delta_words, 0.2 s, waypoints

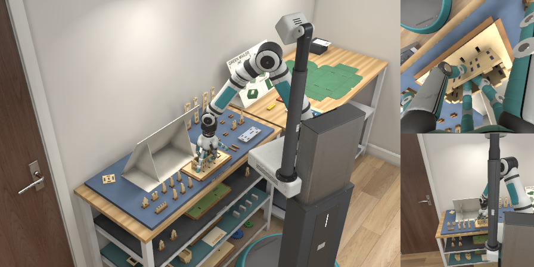R 19 1381 1731, -5 100 3, -77 -6 64, 14, tips 0 -15 147, 113 -36 129, 9 12 146, -9 12 146, -113 -37 129. Base. Camera 1461, -1 58 81, 100 1 0

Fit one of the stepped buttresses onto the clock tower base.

R up 6 open 4t500497499i499500500m502503500r498503500l501501501
